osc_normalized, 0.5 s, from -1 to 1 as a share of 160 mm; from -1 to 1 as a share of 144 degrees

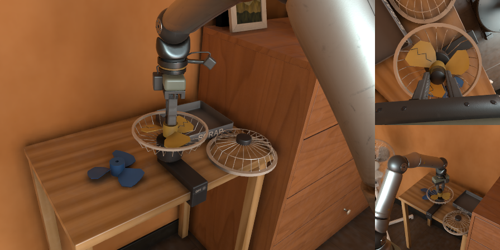R 610 -18 145, 0 0 -100, -89 45 0, 29. Camera 34 387 521, 68 -54 -49, -60 -80 6

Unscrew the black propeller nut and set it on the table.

[0.000, 0.000, 0.000, 0.000, 0.000, 0.326, 1.00]
